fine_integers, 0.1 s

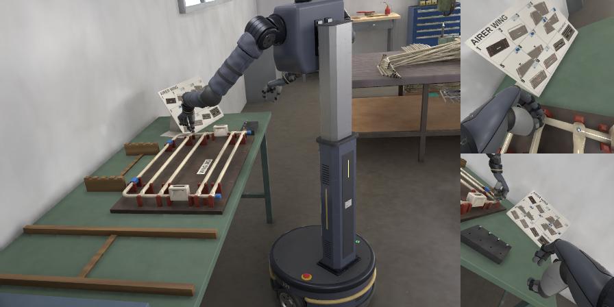R 542 -216 939, 26 22 -94, 72 60 34, 31, tips 15 24 124, 23 70 125, 6 70 125, -10 40 66, -21 39 60. L 628 276 882, -1 -9 -100, -98 17 0, 0, tips 15 -39 124, 21 -55 125, 4 -52 124, -10 -40 66, -22 -39 60. Base. Camera -1193 1333 1562, 76 -54 -37, -61 -79 -11
54182,-21603,93893,12498,26794,4742,3143,1468,2361,12416,2338,7004,12519,646,7004,12498,-961,4017,6567,-2147,3938,5954,62830,27584,88160,19748,-23532,912,0,1478,-3898,12406,2099,-5463,12541,442,-5237,12380,-970,-4019,6614,-2153,-3904,5994,0,0,0

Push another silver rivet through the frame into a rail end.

54183,-21617,93892,12498,26794,4745,3179,1481,2283,12417,2342,7040,12524,645,7010,12495,-962,4020,6581,-2087,3934,5884,62745,27579,88141,19757,-23531,909,13,1435,-3867,12424,2097,-5424,12513,384,-5293,12327,-971,-4021,6620,-2136,-3904,6002,4,1,-1
